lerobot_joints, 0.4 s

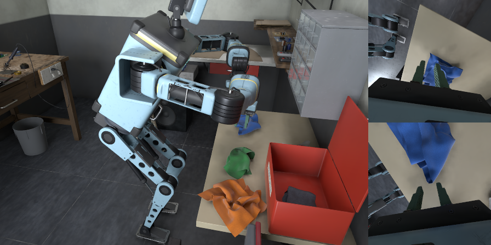R joints 116 23 -94 108 -96 81 5, 446 -38 62, -1 8 -100, 98 -18 -2, 35. L joints 120 45 -97 126 85 -78 1, 408 148 74, 0 -11 -99, 98 17 -1, 24. Torso joints 338. Base. Camera 430 -1146 672, -19 85 -49, 97 22 0
{"right_j1.pos": 116.4, "right_j2.pos": 23.3, "right_j3.pos": -94.1, "right_j4.pos": 107.9, "right_j5.pos": -95.9, "right_j6.pos": 81.3, "right_j7.pos": 5.2, "right_grip.pos": 31, "left_j1.pos": 119.9, "left_j2.pos": 45.2, "left_j3.pos": -97.2, "left_j4.pos": 126.0, "left_j5.pos": 84.6, "left_j6.pos": -77.7, "left_j7.pos": 1.2, "left_grip.pos": 22, "t1.pos": 337.6, "forward.pos": 0.0, "left.pos": 0.0, "turn_left.pos": 0.0}

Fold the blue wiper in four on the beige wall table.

{"right_j1.pos": 115.4, "right_j2.pos": 22.6, "right_j3.pos": -95.2, "right_j4.pos": 106.8, "right_j5.pos": -97.3, "right_j6.pos": 80.8, "right_j7.pos": 5.1, "right_grip.pos": 31, "left_j1.pos": 118.5, "left_j2.pos": 43.5, "left_j3.pos": -98.6, "left_j4.pos": 124.7, "left_j5.pos": 82.1, "left_j6.pos": -77.7, "left_j7.pos": -0.2, "left_grip.pos": 22, "t1.pos": 337.5, "forward.pos": 0.1, "left.pos": 0.0, "turn_left.pos": 0.0}
